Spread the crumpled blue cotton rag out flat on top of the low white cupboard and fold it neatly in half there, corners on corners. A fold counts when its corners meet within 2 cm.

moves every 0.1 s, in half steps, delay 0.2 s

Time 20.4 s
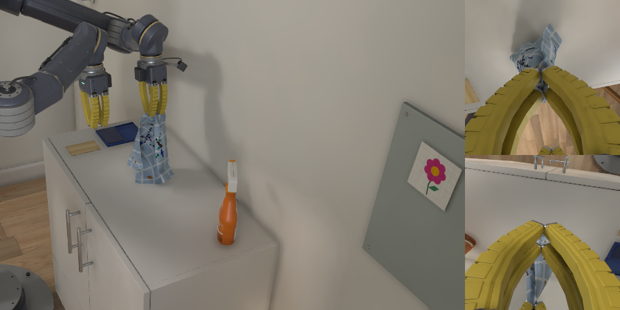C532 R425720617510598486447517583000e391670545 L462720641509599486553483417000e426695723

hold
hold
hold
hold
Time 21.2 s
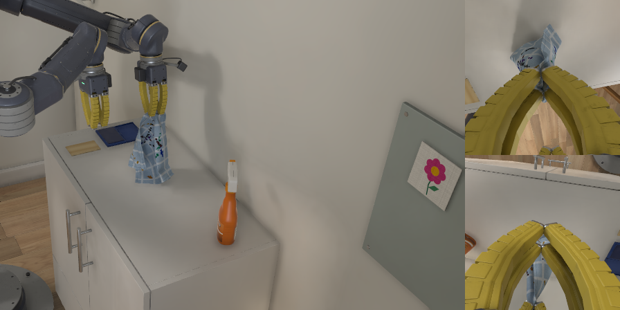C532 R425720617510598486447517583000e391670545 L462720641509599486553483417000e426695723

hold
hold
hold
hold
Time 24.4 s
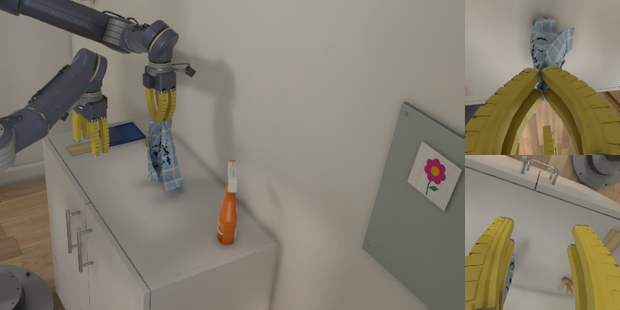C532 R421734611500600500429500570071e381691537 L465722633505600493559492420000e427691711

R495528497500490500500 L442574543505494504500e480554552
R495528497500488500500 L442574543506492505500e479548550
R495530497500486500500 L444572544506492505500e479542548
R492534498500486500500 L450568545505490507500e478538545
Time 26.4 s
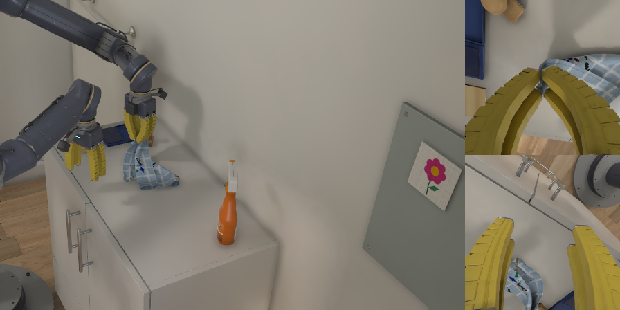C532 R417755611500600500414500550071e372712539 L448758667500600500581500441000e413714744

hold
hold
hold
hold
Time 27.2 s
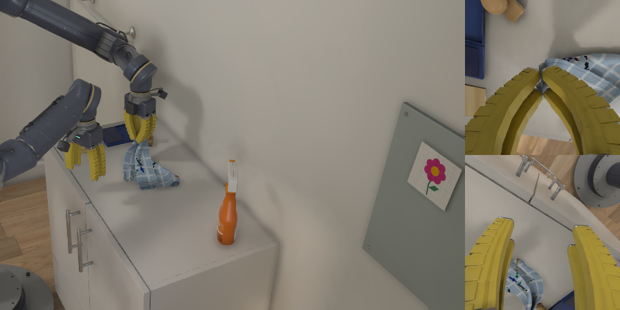C532 R417755611500600500414500550071e372712539 L448758667500600500581500441000e413714744

hold
hold
hold
hold
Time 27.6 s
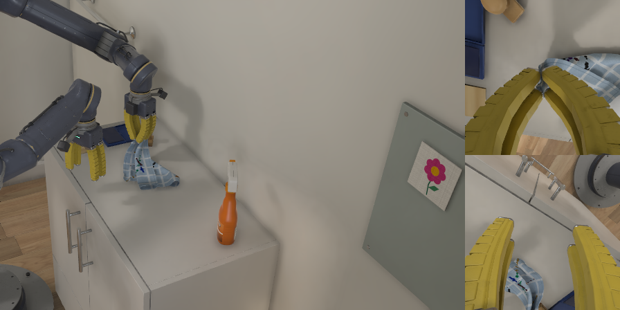C532 R417755611500600500414500550071e372712539 L448758667500600500581500441000e413714744

hold
hold
hold
hold
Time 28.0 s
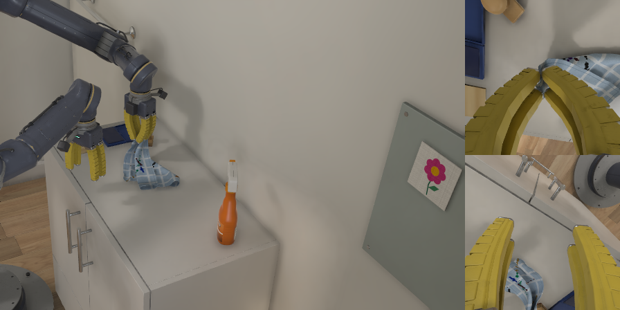C532 R417755611500600500414500550071e372712539 L448758667500600500581500441000e413714744

hold
hold
hold
hold
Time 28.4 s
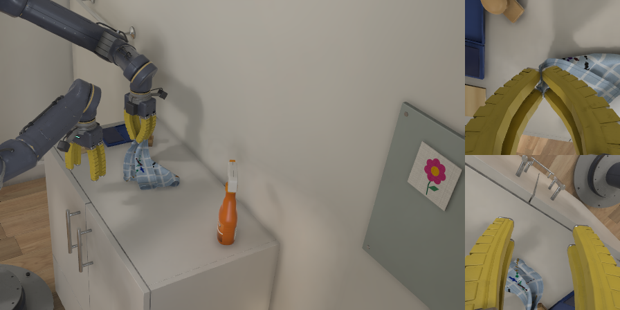C532 R417755611500600500414500550071e372712539 L448758667500600500581500441000e413714744

hold
hold
hold
hold
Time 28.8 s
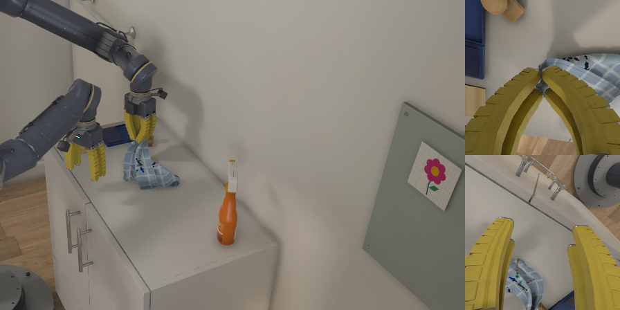C532 R417755611500600500414500550071e372712539 L448758667500600500581500441000e413714744

hold
hold
hold
hold
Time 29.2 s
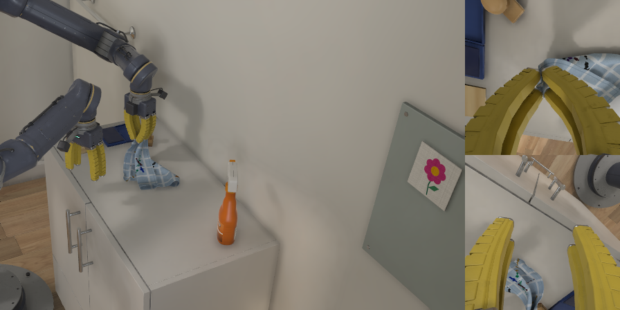C532 R417755611500600500414500550071e372712539 L448758667500600500581500441000e413714744

hold
R516510518500488500471 L500498500495500502500
R531520537500472500500 L500498500490500502500
R545528555500460500500 L501498503485500504500
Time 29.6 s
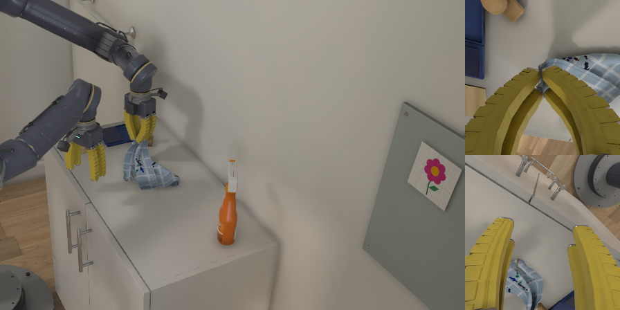C532 R418755612500600500412500547071e373713541 L448758667500600498581499441000e413714745

R553532561501454498500 L499498502481500507500e478524518
R557536567501450498500 L501498503480500506500
R558536570501448498500e518542597 L501498503478500505500
R554534563499448497500e512538595 L500496500478500505500
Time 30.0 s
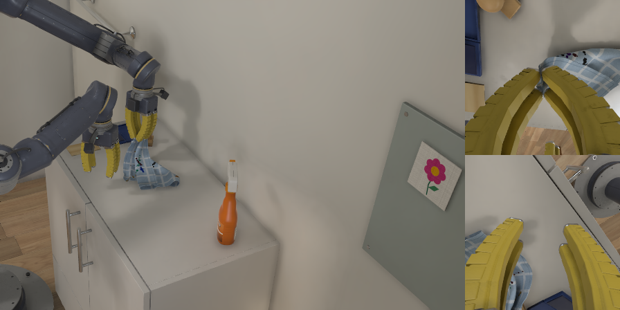C532 R429762625499600500401499516043e378720557 L448758667496599486581495441000e409719748

R547534555499452497500 L500498500480500504500
R536538541501468498500 L500498500488500503500
R523540526502484496500 L500500500495500502500
R512540512 L501498498497500501500
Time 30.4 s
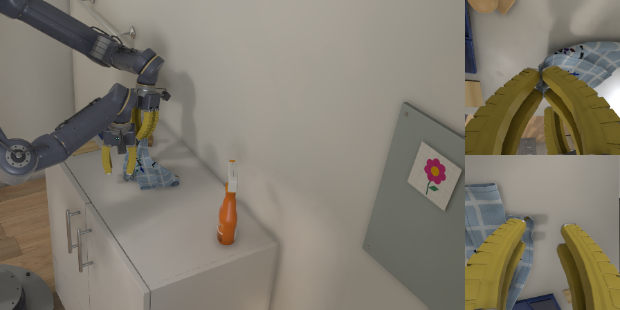C532 R439770637498600500401498484043e381726575 L448757667493596473581490442000e405722752

R503536504499498497500 L500500500
R500520500
hold
hold
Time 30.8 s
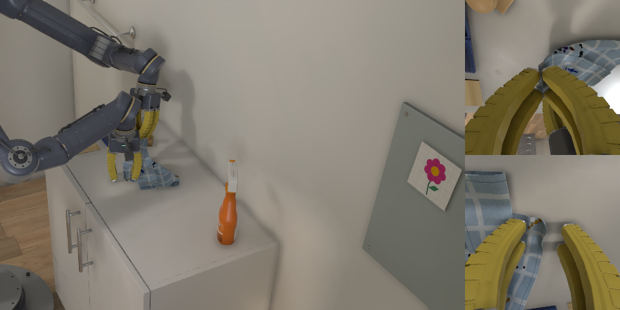C532 R440775638500600500402500481042e379729578 L448757667492596472581489442000e404723752

hold
R502508501501500503460
R506508501501500503460
R508508502499502502460
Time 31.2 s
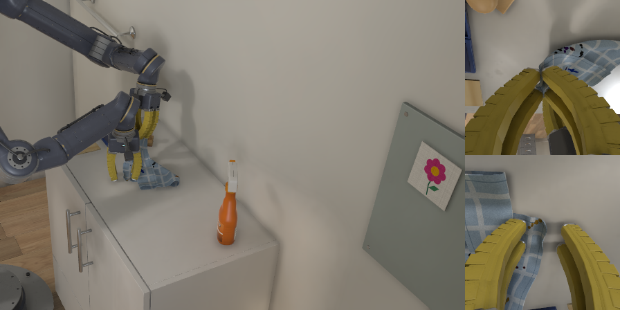C532 R441776638501600500402501481042e379729578 L448757667492596472581489442000e404723752

R510510502
R511510501499500502460
R507510499
hold
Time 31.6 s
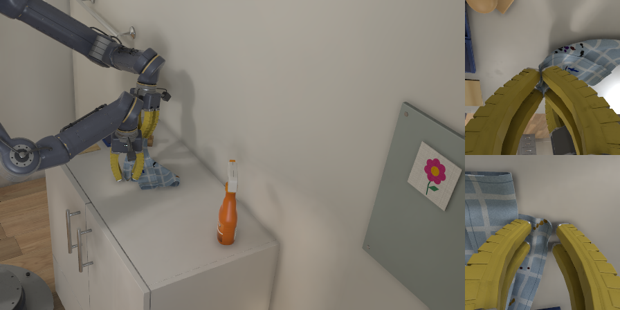C532 R443776639500600500402500481017e380728580 L448757667492596472581489442000e404723752

hold
hold
hold
hold
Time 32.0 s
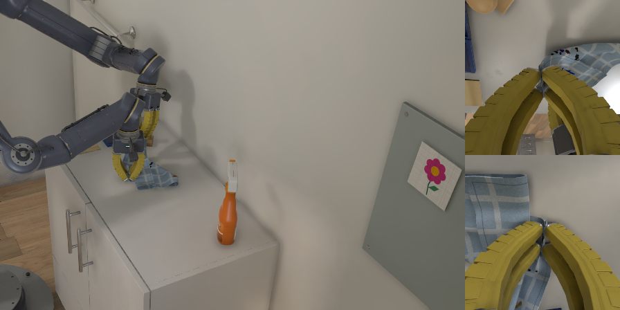C532 R443776639500600500402500481001e380728581 L448757667492596472581489442000e404723752

hold
hold
hold
hold
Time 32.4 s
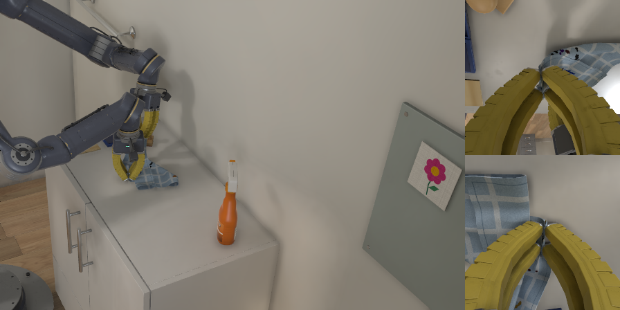C532 R443776639500600500402500481001e381728581 L448757667492596472581489442000e404723752

hold
hold
hold
hold
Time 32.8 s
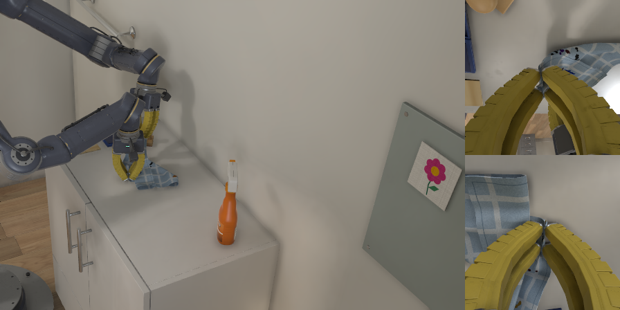C532 R443776639500600500402500481001e381728581 L448757667492596472581489442000e404723752

hold
hold
hold
hold
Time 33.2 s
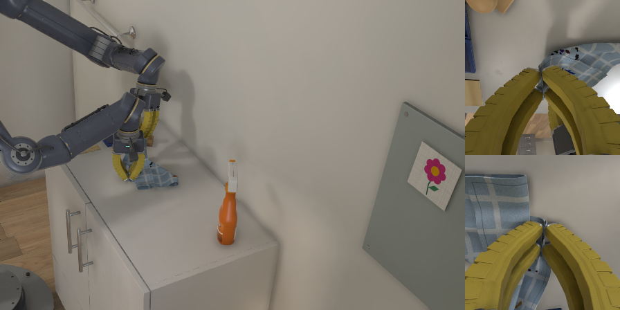C532 R443776639500600500402500481001e381728581 L448757667492596472581489442000e404723752

hold
hold
hold
hold
